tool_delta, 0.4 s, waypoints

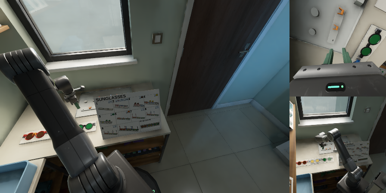R -514 682 574, 0 100 0, 60 0 -80, 29. Base. Head -46 45. Camera 777, 0 71 70, 100 0 0

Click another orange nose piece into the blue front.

R568497517500500550500 B500500500
